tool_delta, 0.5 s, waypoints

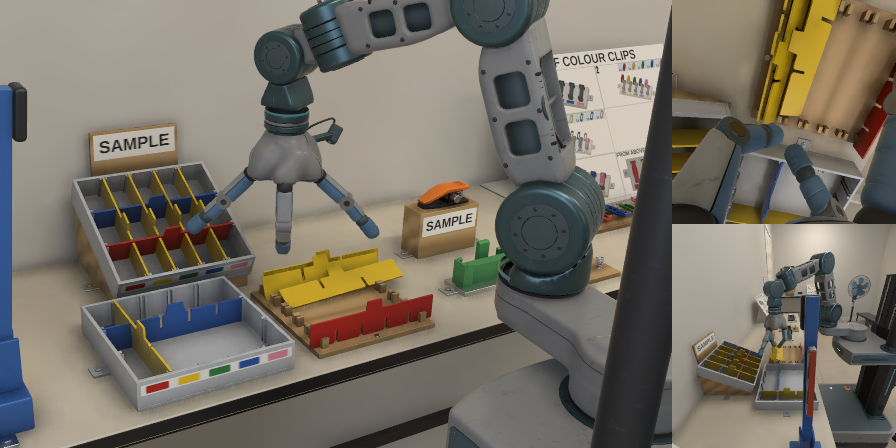R -49 526 1195, 0 100 0, 4 0 -100, 9, tips 0 -14 157, 124 0 138, 0 14 157, -124 0 138. Camera 636, 2 39 92, 100 -5 0

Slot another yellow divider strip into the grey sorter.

R586424515499500442500t500500500i499500500m500500500r501500501
